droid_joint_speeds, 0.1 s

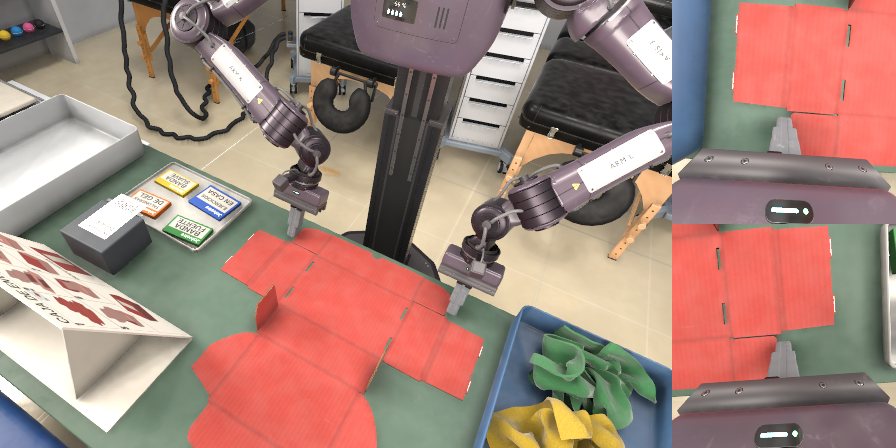R joints 39 48 -88 113 -46 -60 134, 350 -145 795, 34 -4 -94, -10 -99 1, 0. L joints 27 64 -70 111 -34 -42 100, 391 241 795, 34 -3 -94, -10 -99 0, 0. Torso joints 810. Base. Camera 927 169 1508, -65 -24 -72, -40 91 6

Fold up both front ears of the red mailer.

[-0.05, 0.00, 0.18, 0.13, -0.32, -0.07, 0.21, 1.00, 0.03, 0.07, 0.06, 0.15, -0.16, -0.04, 0.14, 1.00, 0.001, 0.000, 0.000, 0.00]
